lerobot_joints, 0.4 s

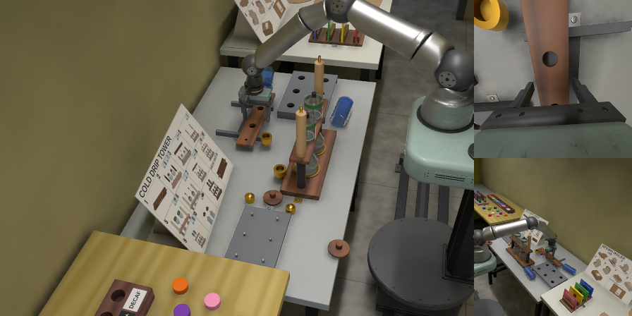R joints 24 69 27 71 -35 48 -78, 670 -94 31, 0 0 -100, 100 0 0, 78. Torso joints 538. Camera 178 1348 1217, 28 -69 -67, -95 -30 -8
{"j1.pos": 23.7, "j2.pos": 69.2, "j3.pos": 27.2, "j4.pos": 70.8, "j5.pos": -35.0, "j6.pos": 48.0, "j7.pos": -78.3, "grip.pos": 71, "t1.pos": 537.9}

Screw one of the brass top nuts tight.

{"j1.pos": 23.6, "j2.pos": 69.6, "j3.pos": 27.1, "j4.pos": 70.6, "j5.pos": -35.1, "j6.pos": 47.8, "j7.pos": -78.3, "grip.pos": 35, "t1.pos": 537.9}
